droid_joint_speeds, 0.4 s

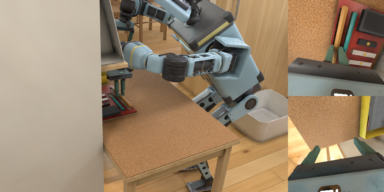R joints 138 54 -80 120 -86 100 -38, 488 -241 129, 22 -2 -98, 95 24 20, 110. L joints 135 30 -96 90 -89 99 163, 572 188 36, 0 23 -97, 97 22 5, 17. Torso joints 248. Base. Camera 845 1503 796, -25 -83 -50, -96 26 4

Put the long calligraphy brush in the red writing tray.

[0.00, 0.00, 0.00, 0.00, 0.00, 0.00, 0.00, 0.00, -0.01, 0.00, -0.01, 0.01, -0.01, -0.01, 0.01, 0.89, 0.000, 0.000, 0.000, 0.000]
